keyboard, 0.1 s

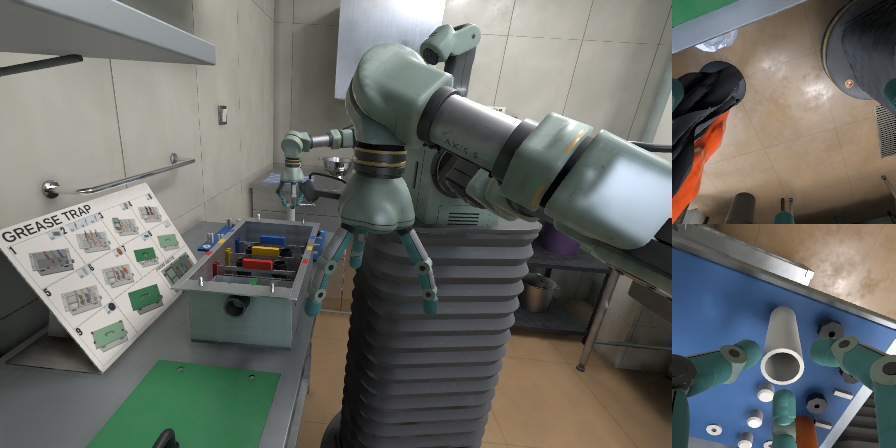R -156 368 1317, 0 100 0, 97 0 -24, 40, tips 0 -27 147, 25 15 147, -25 14 147. L 54 215 390, 0 100 0, -12 0 99, 142, tips 0 82 147, 71 -41 147, -71 -41 147. Base. Camera 492, 2 32 95, 100 -7 0

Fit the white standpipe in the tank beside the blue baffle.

R> x10 thumb 0 1 0 index -2 -1 0 middle 2 -1 0
